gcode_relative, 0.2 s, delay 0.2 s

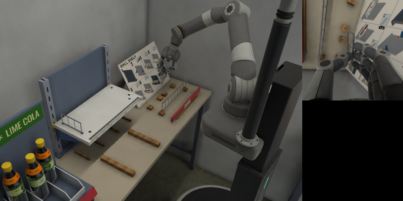R 671 -239 192, 25 9 -96, 88 38 26, 0, tips 0 -12 176, 30 11 178, 0 11 178, -30 10 178. Base. Camera -325 1101 1159, 51 -63 -59, -76 -65 3

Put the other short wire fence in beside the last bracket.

G91 G1 X0.6 Y35.9 Z19.1 A0.1 B-0.4 C8.4 S0.0
